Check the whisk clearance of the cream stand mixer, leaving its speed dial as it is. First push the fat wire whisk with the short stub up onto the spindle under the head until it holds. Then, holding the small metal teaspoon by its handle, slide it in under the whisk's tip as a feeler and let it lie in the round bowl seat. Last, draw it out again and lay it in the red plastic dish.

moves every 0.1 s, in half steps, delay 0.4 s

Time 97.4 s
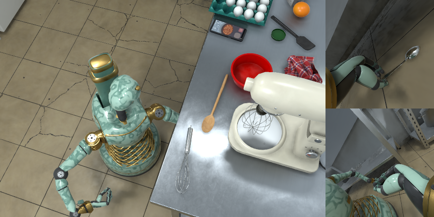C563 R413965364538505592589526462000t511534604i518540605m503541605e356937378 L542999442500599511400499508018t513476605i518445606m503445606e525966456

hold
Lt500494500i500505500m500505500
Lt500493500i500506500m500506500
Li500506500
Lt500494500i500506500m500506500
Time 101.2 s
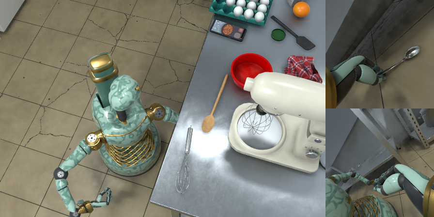C563 R413965364538505592589526462000t511534604i518540605m503541605e356938378 L538999442504600505400503508000t513463604i518456605m504458604e524969457

hold
Lt501496499i500503499m500501500
Lt499500500i500501500m500501500
Lt500502500i500498500m500498500
Lt500503500i500497500m500497500
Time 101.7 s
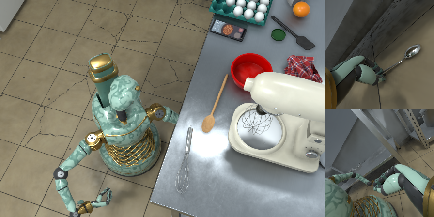C563 R413965364538505592589526462000t511534604i518540605m503541605e356938378 L537999442504600503400504508000t513463604i518456605m504458604e523969457

Lt500504500i500496500m500495500
Lt500509500i500491500m500490500
Lt500511500i500491500m500490500
Lm500492500
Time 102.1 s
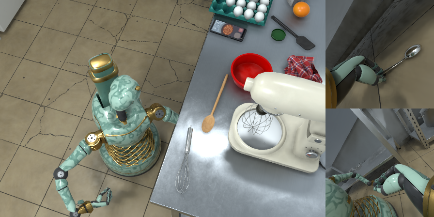C563 R413965364538505592589526462000t511534604i518540605m503541605e356938378 L537999442504600503400504508000t512465604i518454605m504456605e523969457

hold
hold
Lt500502501m500499501
hold
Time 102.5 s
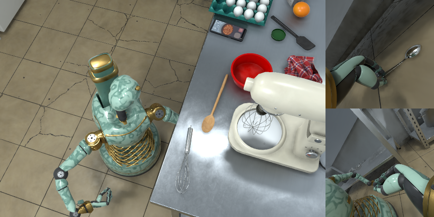C563 R413965364538505592589526462000t511534604i518540605m503541605e356938378 L538999442504600503400504508016t512474604i518445605m504446605e523969457

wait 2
L500498500
L500496500
L500490500
L500486500498500500500
L500480500494500501500
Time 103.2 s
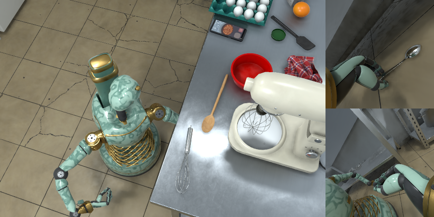C563 R413965364538505592589526462000t511534604i518540605m503541605e356938378 L537999442504600503400504508022t512478605i518444605m503444606e523969457

L500476498486500501500
L500478498484500502500
L500482498486500501500
L500488500490500501500
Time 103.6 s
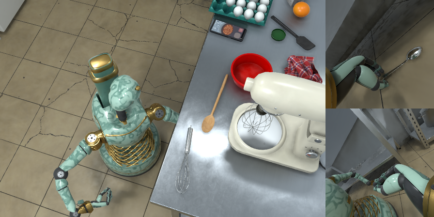C563 R413965364538505592589526462000t511534604i518540605m503541605e356938378 L537999442504600502400504508022t512478605i518444605m503444606e525967459

L500494500
hold
hold
hold
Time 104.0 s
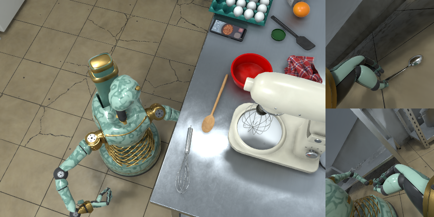C563 R413965364538505592589526462000t511534604i518540605m503541605e356938378 L537999441502600491400503508022t512478605i518444605m503444606e527964462

Lt500503500i499495501m500503498
Lt500513501i498484502m500513488
Lt500524500i496474500m501520472
Lt501529498i496473497m502515467
Lt501522497m501506470
Lm501501483
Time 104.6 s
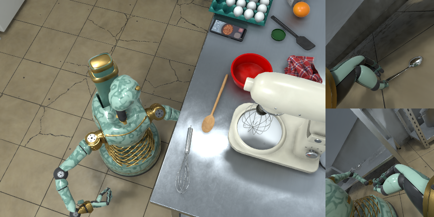C563 R413965364538505592589526462000t511534604i518540605m503541605e356938378 L537999441502600491400503508025t512481605i517439607m503448603e527963463

Li499496499
Lm500500497
Lt500501500m500500498
hold
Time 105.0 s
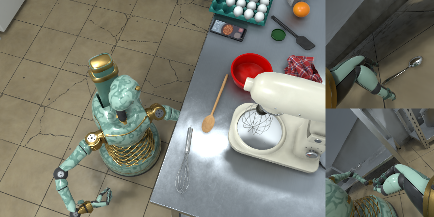C563 R413965364538505592589526462000t511534604i518540605m503541605e356938378 L537999441502600491400503508058t513508603i514413604m505463566e527963463

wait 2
Lt500492500i500509500
L500502500t500487497i500517492
Lt500484491i500517489
Lt500486487i500512488
Lt500489489i500509493
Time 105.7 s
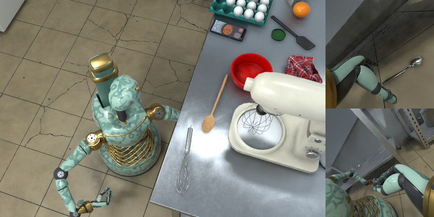C563 R413965364538505592589526462000t511534604i518540605m503541605e356938378 L537999441502600491400503508059t513509603i513413604m505463562e527963463

Lt501490494i501510497
Lt501490498i501510499
Ri500502500 Lt501490500i501506500
Lt500493498i501506498m500500499
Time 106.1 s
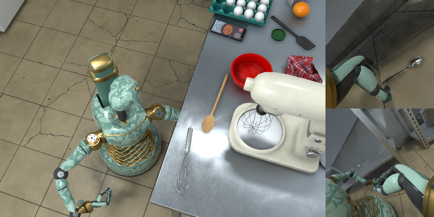C563 R413965364538505592589526462000t511534604i518540605m503541605e356938378 L537999441502600491400503508030t513491593i513432592m505463562e527964462

Lt500500499i501504501m499500500
Lt500497500i500502500m500500501
Lt500495498i501510496m500500499
Lt501498501i500501500m501500500
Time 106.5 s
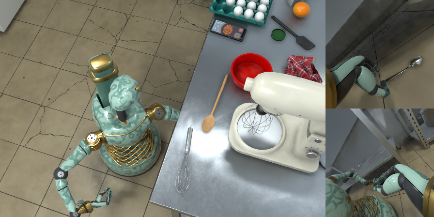C563 R413965364538505592589526462000t511534604i518540605m503541605e356938378 L537999441502600491400503508015t514480591i514442591m505463562e527964462

Lt500499500i500503500
Lt500501501i499496502m500500501
hold
L500502500
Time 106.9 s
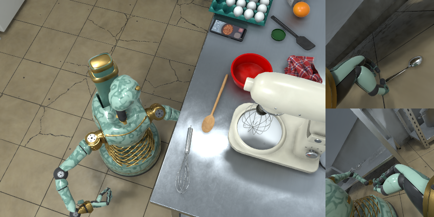C563 R413965364538505592589526462000t511534604i518540605m503541605e356938378 L537999441502600491400503508007t514476589i515449589m505463562e527964462

hold
L500504500
hold
L500504500
L500506500
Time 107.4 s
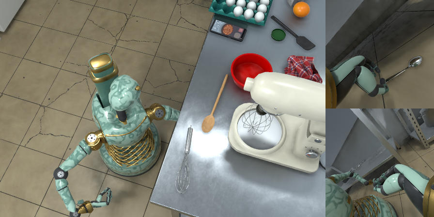C563 R413965364538505592589526462000t511534604i518540605m503541605e356938378 L537999441502600491400503508010t514477590i515445591m505463562e527964462

L500506498500502500500
L500506498
L500508500
L500510500
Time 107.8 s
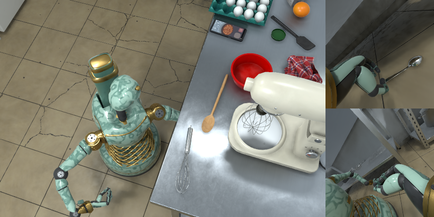C563 R413965364538505592589526462000t511534604i518540605m503541605e356938378 L538999441503600491400503508010t514477590i515445591m505463562e526965462

L502510498
L502510498
L500510500500502500500
L500510500
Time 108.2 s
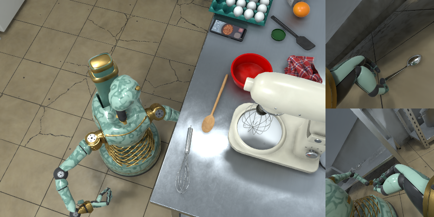C563 R413965364538505592589526462000t511534604i518540605m503541605e356938378 L537999441502600491400503509010t514477590i515445591m505463562e526965461

L500510500
L500510500
L500510500
L500510500
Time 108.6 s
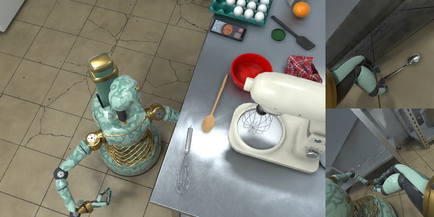C563 R413965364538505592589526462000t511534604i518540605m503541605e356938378 L538999441502600491401503510010t514477590i515445591m505463562e525968460

L500508500
L500508500
L500508500
L500506500
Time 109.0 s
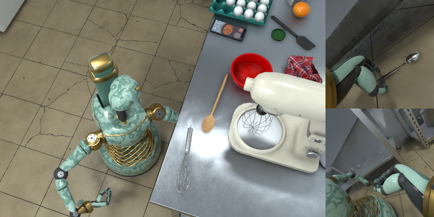C563 R413965364538505592589526462000t511534604i518540605m503541605e356938378 L538999441502600491401503510010t514477590i515445591m505463562e523969459

L500504500
hold
hold
Lt500498500i500502500
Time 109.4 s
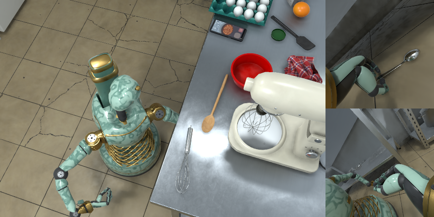C563 R413965364538505592589526462000t511534604i518540605m503541605e356938378 L538999441502600491401503510010t514477590i515445591m505463562e522971459

Lt500495500i500504500
hold
Li500504500
Li500504500
Lt500499500i500504500
Lt500504500i500505500
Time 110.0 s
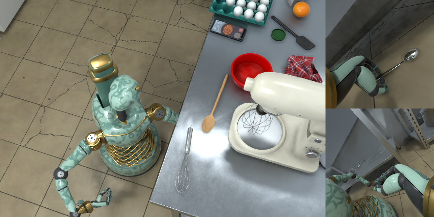C563 R413965364538505592589526462000t511534604i518540605m503541605e356938378 L538999441502600491401503510006t514474590i515447591m505463562e522971459

Li500505500
Li500505500
Lt500501500i500501500
Lt501496499i501502498m500500499
